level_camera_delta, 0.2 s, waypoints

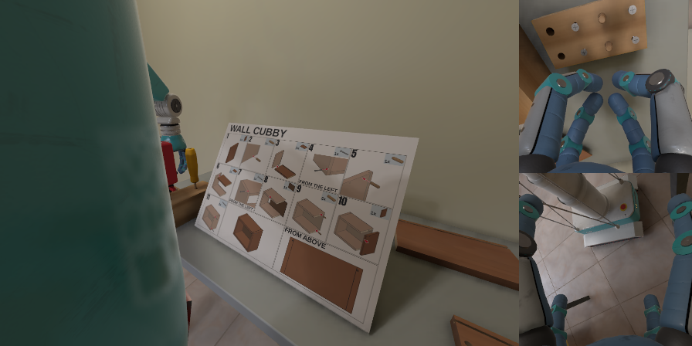R 449 222 -312, -57 72 39, 63 69 -34, 126, tips 0 -72 123, 72 0 123, 0 72 123, -72 0 123. L -287 219 610, 0 100 1, -99 -1 15, 17, tips 0 18 122, 13 0 121, 0 -13 121, -13 0 121. Base. Head 59 21. Camera 316, 0 35 94, 100 0 0

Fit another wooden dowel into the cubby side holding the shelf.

R500500500t500499500i500500500m500499500r500500500 L486500494500483500497t500497499i497500499m500503499r503500499 B500500500 E499500
